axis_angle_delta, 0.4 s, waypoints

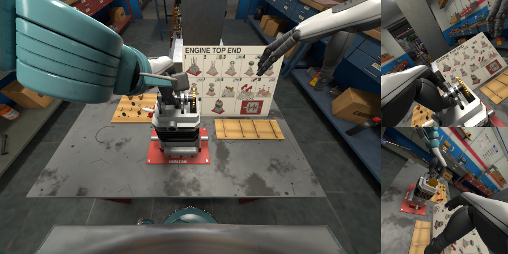R 432 -216 329, 0 0 -100, 50 87 0, 96, tips 16 -12 123, 21 105 124, 4 106 126. L 433 37 272, 16 -26 -95, -99 3 -17, 6, tips 15 -32 124, 15 -61 125, 6 -45 62. Base. Head 0 55. Camera 181 0 495, 57 0 -82, 0 -100 0

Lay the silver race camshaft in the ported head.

right position: 0.0 0.0 0.0; gripper: 9.6; thumb: 0.0 0.0 0.1; index: 0.0 0.1 0.0; middle: 0.0 0.0 0.0
left position: 0.0 0.0 -1.1; gripper: 0.0; thumb: 0.3 -1.9 -0.6; index: 0.4 2.0 -0.8; middle: 0.0 0.0 0.1
head: -0.1 0.1
